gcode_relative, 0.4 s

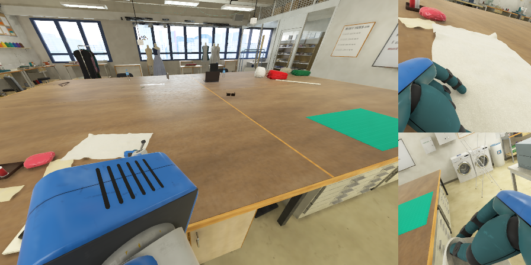R 649 -188 1252, 65 59 -48, 67 -74 -1, 0, tips 17 40 124, 17 55 125, 6 45 63. L 140 932 789, 35 75 -56, 91 -42 1, 49, tips 18 -3 125, 18 -92 125, 6 -44 74. Base. Head 55 32. Camera 103 70 1410, 48 70 -53, 82 -57 0

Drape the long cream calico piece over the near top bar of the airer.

T1 G91 G1 X0.0 Y-0.8 Z-0.1
T2 G91 G1 X0.0 Y-0.6 Z-2.9 A0.0 B0.0 C0.0 S47.3
T2 M100 (thumb) -1.7 -2.9 0.3
T2 M100 (index) -1.0 3.7 0.5
